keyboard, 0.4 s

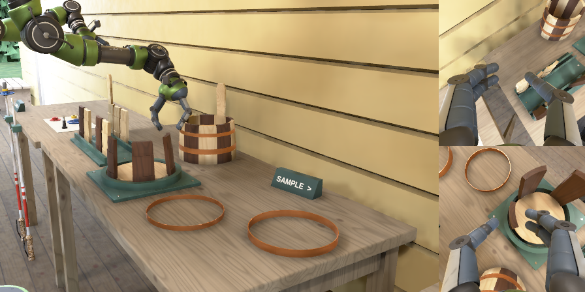R -150 308 1325, -7 82 -57, -99 0 12, 44, tips 0 -31 145, 12 30 146, -12 30 147. L -444 150 1840, 71 70 7, -11 21 -97, 43, tips 0 31 146, 12 -30 147, -12 -30 147. Base. Camera 481, 0 27 96, 100 0 0

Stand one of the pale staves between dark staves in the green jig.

R> f37 s11 x9 thumb 0 5 0 index 0 -5 0 middle 0 -5 0
